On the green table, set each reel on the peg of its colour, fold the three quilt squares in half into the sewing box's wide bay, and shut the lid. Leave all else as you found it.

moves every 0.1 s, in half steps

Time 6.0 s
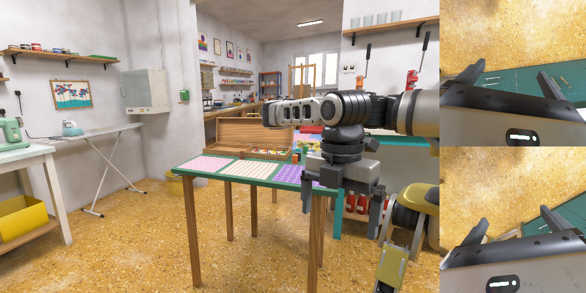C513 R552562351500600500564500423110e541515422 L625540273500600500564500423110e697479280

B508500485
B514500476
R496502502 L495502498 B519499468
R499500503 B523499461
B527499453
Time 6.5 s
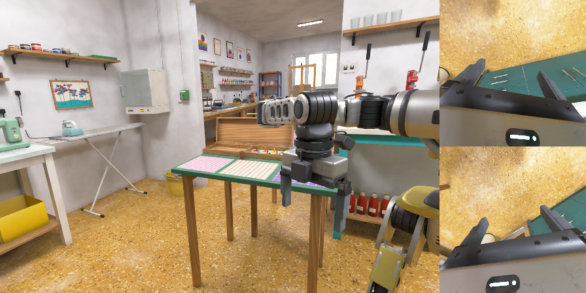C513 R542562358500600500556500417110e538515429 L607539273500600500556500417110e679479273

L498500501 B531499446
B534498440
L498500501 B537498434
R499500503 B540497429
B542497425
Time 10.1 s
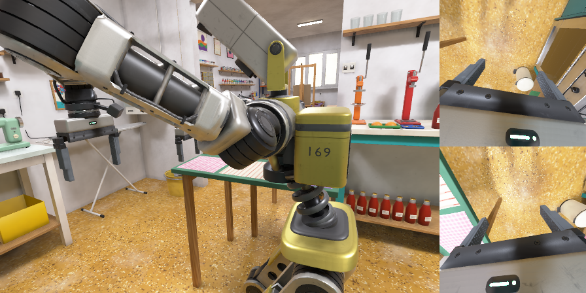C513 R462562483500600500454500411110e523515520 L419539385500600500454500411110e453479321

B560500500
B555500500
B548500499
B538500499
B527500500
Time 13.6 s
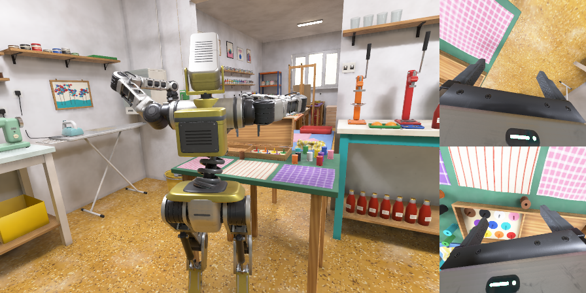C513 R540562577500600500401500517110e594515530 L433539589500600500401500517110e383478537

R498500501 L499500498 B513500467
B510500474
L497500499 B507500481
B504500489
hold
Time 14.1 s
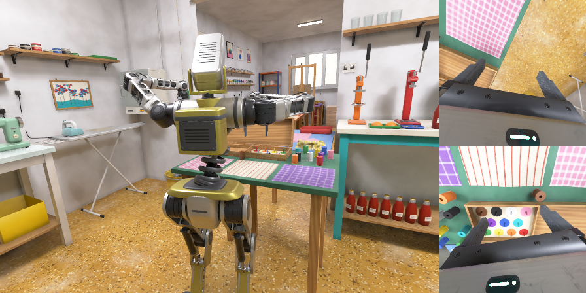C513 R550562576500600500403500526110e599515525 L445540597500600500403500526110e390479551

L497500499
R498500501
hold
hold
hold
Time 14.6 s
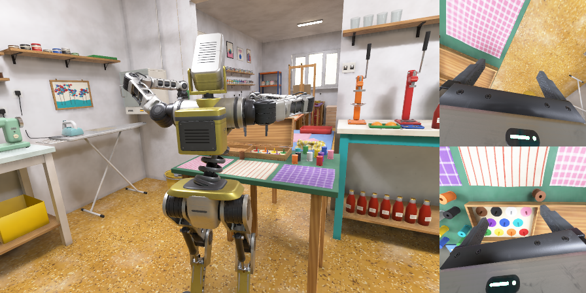C513 R549562577500600500403500526110e599515525 L444540597500600500403500526110e390479550

R498500501500504500500
R498502501501510502497
R496504502503520501500
R495504503504528500497
R491506504505532502500
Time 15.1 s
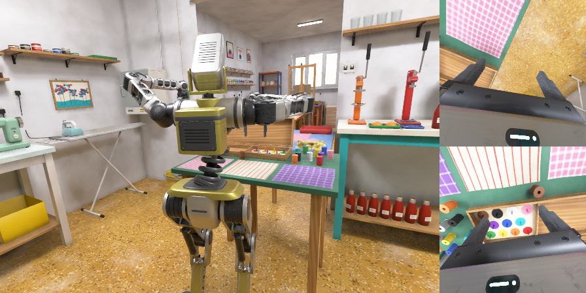C513 R549562577500600502408499539104e599516525 L445539597500600500403500526110e390479550

R491506504506534504500
R493506504505536502500
R493506504505536502495
R490508503504536503500
R491506504504538503497
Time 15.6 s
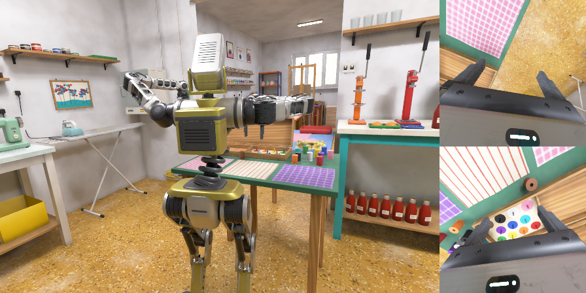C513 R546564578499600507429494570096e599517525 L445540597500600500403500526110e390479550

R491506504505538502500
R493506504506536504497
R493508504506536504500
R493506504505536502500
R492506502505536502500
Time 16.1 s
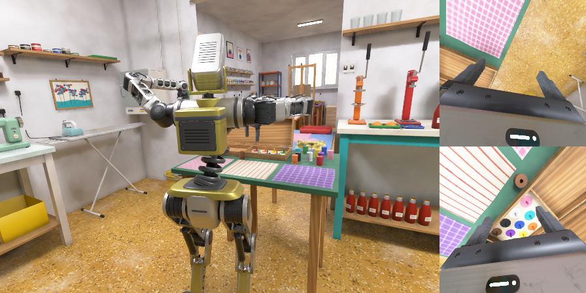C513 R544566579500599513458489590093e599518526 L445540597500600500403500526110e390479550

R493506504505536502495
R493506504504536503500
R491506504504536503497
R493506504505538502500
R493508504505538502497
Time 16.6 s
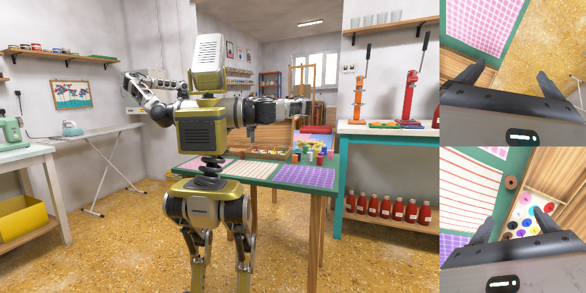C513 R542568580504599517492484598082e597519527 L445540597500600500403500526110e390479550

R493508504505536502500
R493506504505536502500
R495506503505536502500e493494508
R494506501505536502495
R493506504506536504500
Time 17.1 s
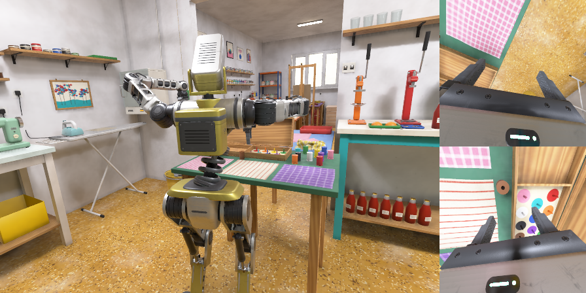C513 R540570581508598520526479594077e595519529 L445540597500600500403500526110e390479550

R491506504505536506497
R491506504506536508500
R493506504509536509497
R493506504509534509500
R493506504509534509500
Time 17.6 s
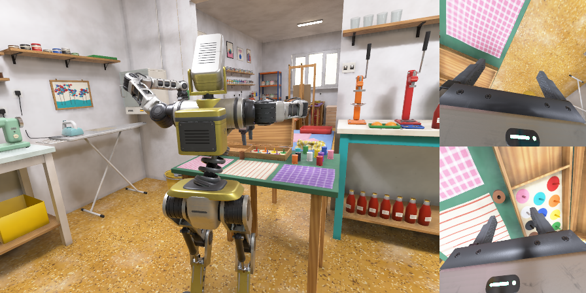C513 R538571582508597524558476578071e595522530 L445539597500600500403500526110e390479550

R491506504509534509500
R490506503507534510495
R491506504507536510500
R493506504509536509497
R493506504509534509500
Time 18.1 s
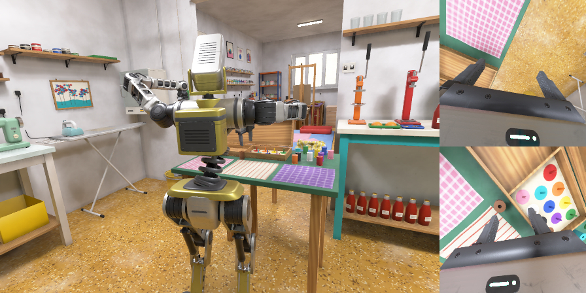C513 R536573583508595529582477552063e594524531 L445540597500600500403500526110e390479550

R491506504509534509497
R491506504509534509500
R493506504507534510497
R493508504508536512500
R493506504509536509500
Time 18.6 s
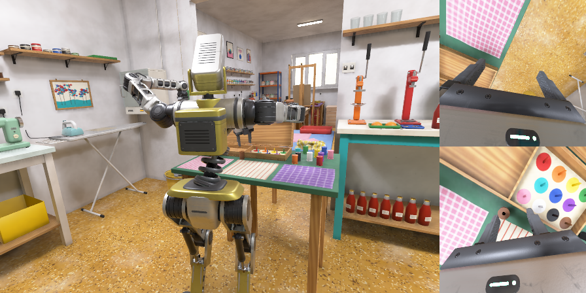C513 R534575584509594533596483520057e592528532 L445540597500600500403500526110e390479550

R492506502509534509500
R493506504509534509495
R493506504507534510500
R493506504507536510497
R493506504509536509500
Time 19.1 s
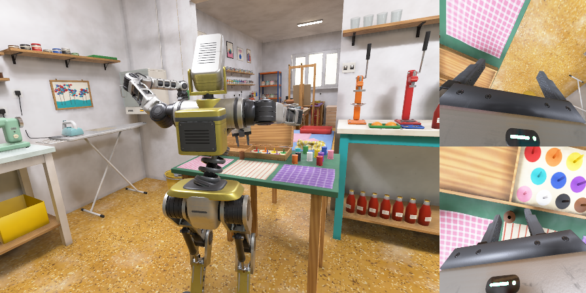C513 R531576585513592537599491486049e589531533 L445540597500600500403500526110e390479550

R493506504509534509500
R495506503506532508500
R496506502506528508497
R496504502505520506500
R496502502504512503500
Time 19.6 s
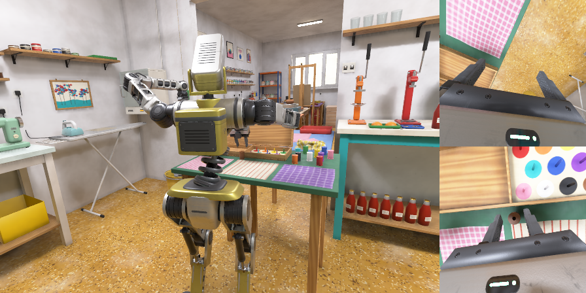C513 R530578586516591539592500462046e587535535 L445539597500600500403500526110e390479550

hold
R500500500500502500500
hold
hold
R499506498
R499512498
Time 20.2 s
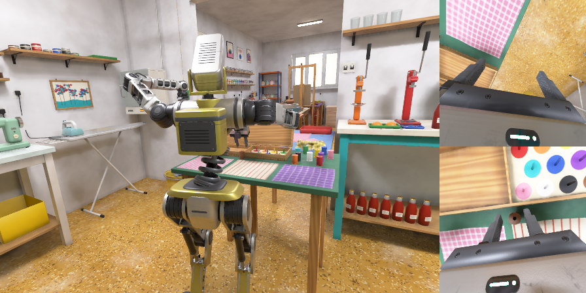C513 R530578586517591539592500460046e586535535 L445540597500600500403500526110e390479550

R500520500
R501528502
R500536500
R499538498
R500536500
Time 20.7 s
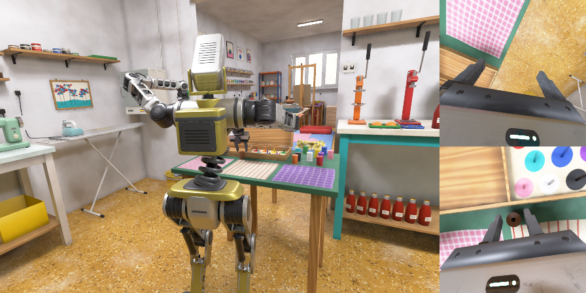C513 R530586586517591539592500460046e586539534 L445540597500600500403500526110e390479550

R500532500500500500497
R499524498
R500514500
R500506500
hold
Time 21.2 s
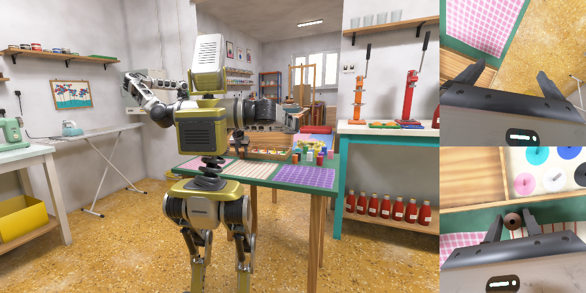C513 R530592586517591539592500460043e586542533 L445540597500600500403500526110e390479550

R500500500500500500483
hold
hold
hold
R500500500500500500494
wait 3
R500490500
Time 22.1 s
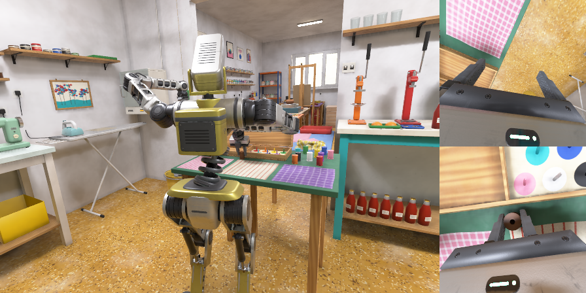C513 R530592586517591539592500460031e586542533 L445540597500600500403500526110e390479550

R500476500
R500456500
R504442498
R516438496
R535444494
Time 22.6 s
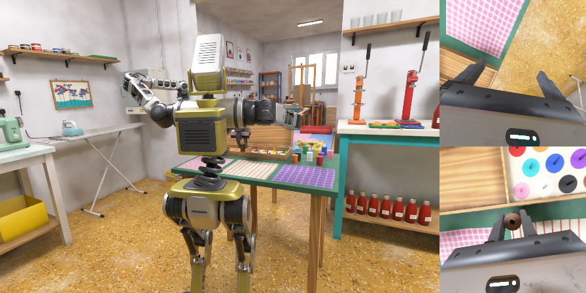C513 R532578585517591539592500461031e587536534 L444540597500600500403500526110e390479550

R556466492500502500500e541472471
R572490489500504500500
R581500487500504500500
R580502485500504500500
R580500485500504500500
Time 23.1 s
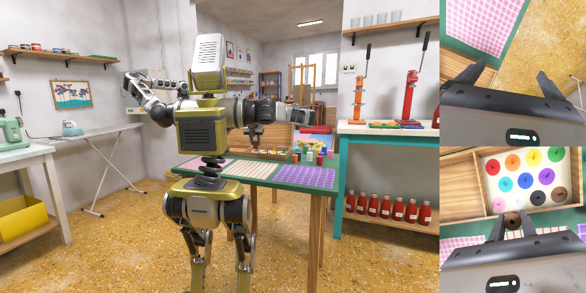C513 R552575582518591538591500457031e601532521 L445540597500600500403500526110e390479551

R581500487500504500500
R581500487500504500500
R581500487
R581500487499504498500
R578502486
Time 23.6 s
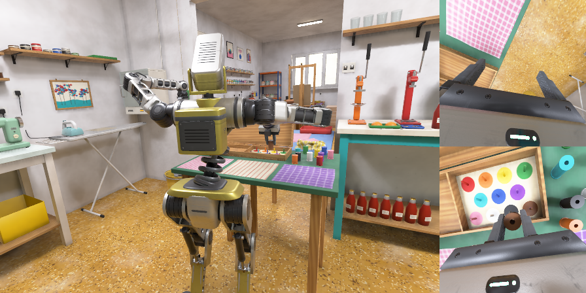C513 R575575578519591537589500454031e611530505 L445540597500600500403500526110e390479550

R570506488500504500500
R560510490
R538516495
R514520497
R502514499
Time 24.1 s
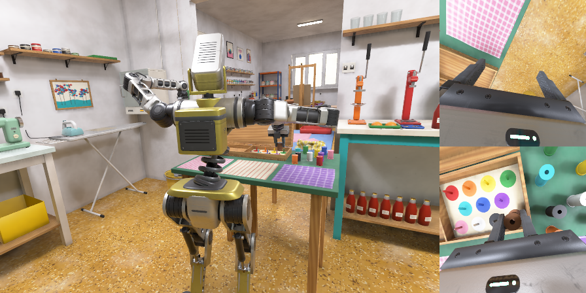C513 R585579576520591537588500453031e614529495 L445540597500600500403500526110e390479550

hold
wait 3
R500502500
R500504500
R498508501500502500500
R498510501
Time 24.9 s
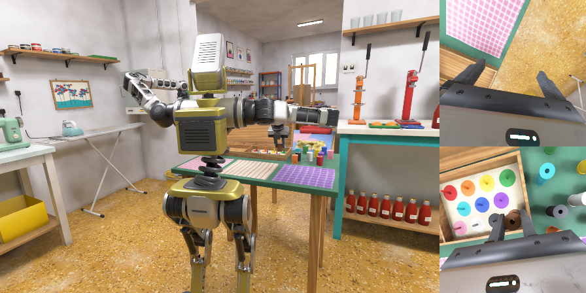C513 R585580576520591537588500453031e614530495 L445539597500600500403500526110e390479550

R500510500
R500508500
R500510500
R500510500
R500510500
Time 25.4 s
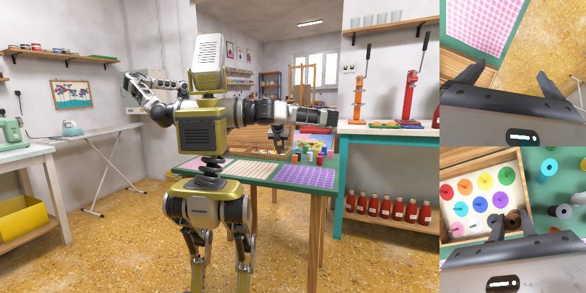C513 R585583576520591537588500453031e613531495 L445540597500600500403500526110e390479550

R500510500
R500512500e502494499
R500512500e502494499
R500510500e500502500
R499510498
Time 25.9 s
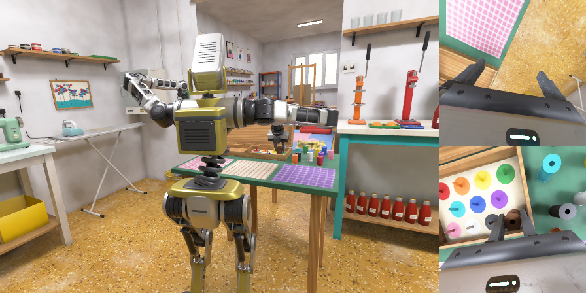C513 R585586576520591537588500452031e613531496 L445540597500600500403500526110e390479550

R498508501
R498510501
R500510500
R502508499
R502504499
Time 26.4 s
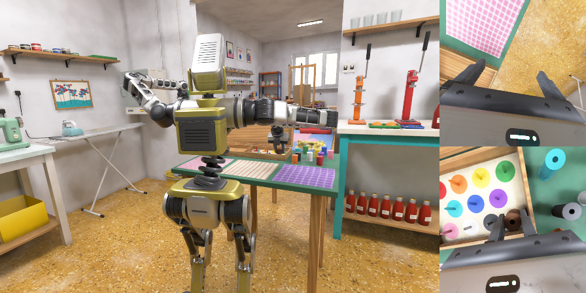C513 R585589576520591537588500453031e613532496 L445539597500600500403500526110e390479550

R500502500
hold
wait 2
R500500500501500502510
R500500500501500502507
R500500500500500500500
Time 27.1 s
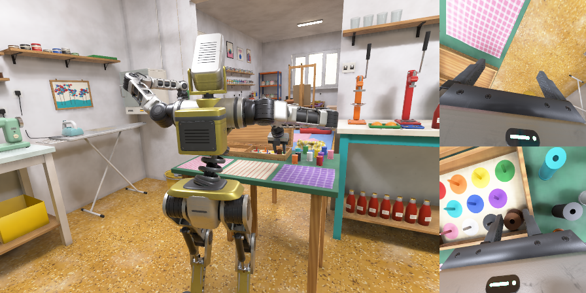C513 R585589576520591537588501452038e613532495 L445540597500600500403500526110e390479550

R500500500
hold
hold
R500490500
R500480500
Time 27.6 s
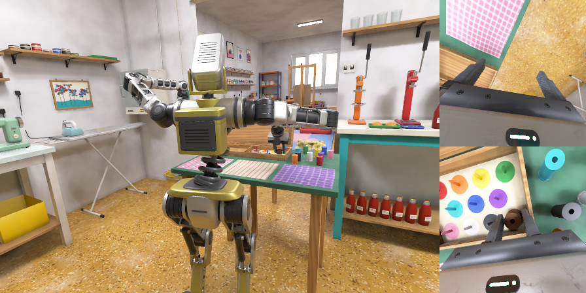C513 R585588576520591537588500452038e613532495 L445540597500600500403500526110e390479550

R500464500
R501452497
R515450490500504500500
R533460481500508500504
R548480472500510500500
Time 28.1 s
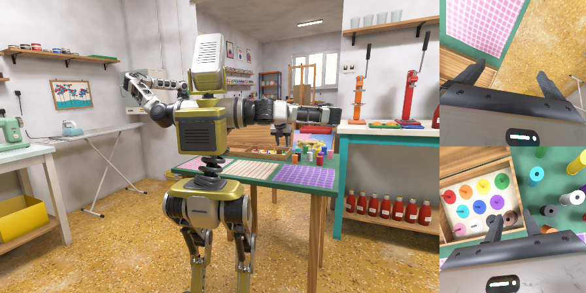C513 R590576573521590537586501449042e615528492 L445540597500600500403500526110e390479550

R557496467500512500500
R563504464499514498500
R563504464499514498504
R555508466500512500500
R545512473500510500500
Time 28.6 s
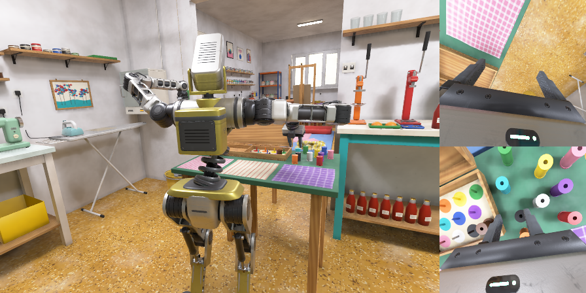C513 R606578564526591534579500439046e617524479 L445539597500600500403500526110e390479550

R528516484
R511518495
R502512499
R500504500
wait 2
R500504500
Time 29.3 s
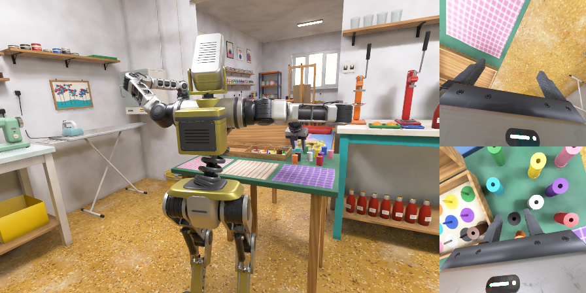C513 R608581563526590533579500438046e617524476 L445540597500600500403500526110e390479550

R500510500500502500496
R500516500
R500522500
R500528500
R500530500
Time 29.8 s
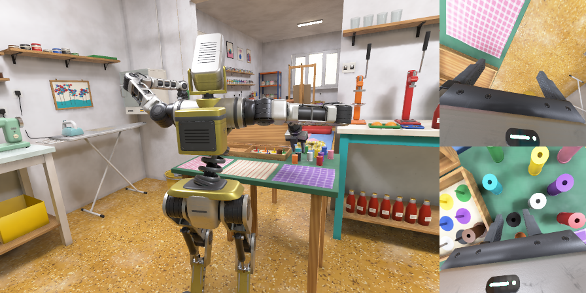C513 R608586563527591533578500438042e616526477 L445540597500600500403500526110e390479550

R497528499
R497526499
R500520500
R500512500
hold
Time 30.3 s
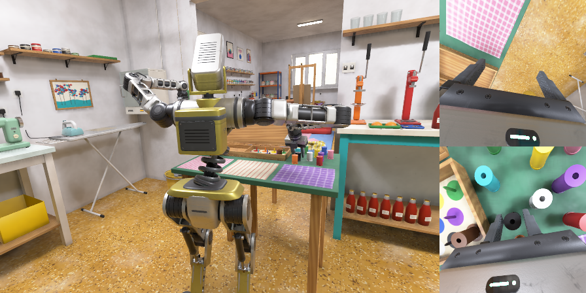C513 R608591562527591533578500438042e616527477 L445540597500600500403500526110e390479550

hold
R500500500498500501484
hold
R501500502500500500500
hold
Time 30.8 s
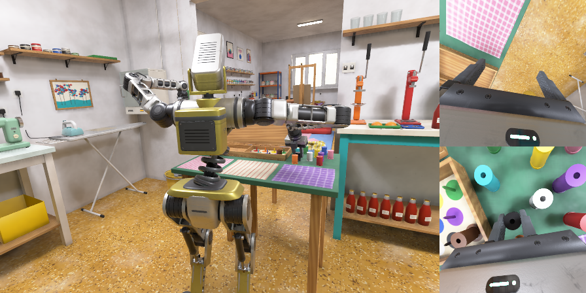C513 R608592563526591533578500438030e616527478 L445540597500600500403500526110e390479550

R500500500500500500495
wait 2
R500490500
R500476500
R500458500
R500444500
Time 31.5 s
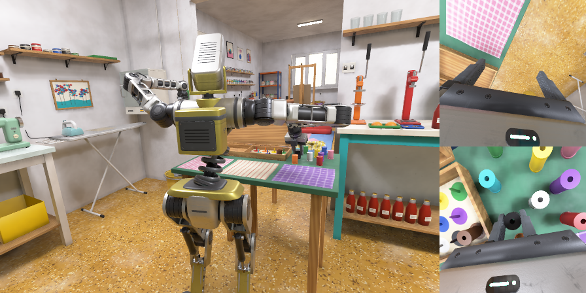C513 R608588563526591532578500438030e616526477 L445540597500600500403500526110e390479550

R495434503
R484434508500498500500e502484508
R463454520500494500500e501490529
R443480533500490500500e497504548
R432494538500490500500
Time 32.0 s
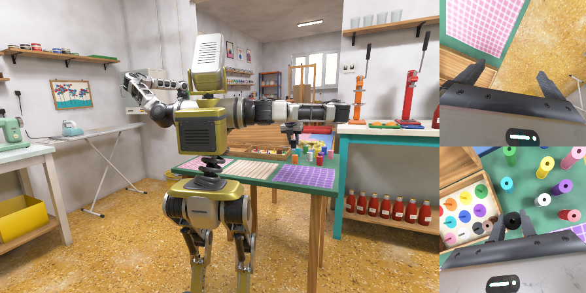C513 R600573567525591534581500441030e616524482 L444540597500600500403500526110e390479550

R430498539500490500500
R430500539502490499500
R431500541501490502500
R430500539501490502500
R434502537500490500500
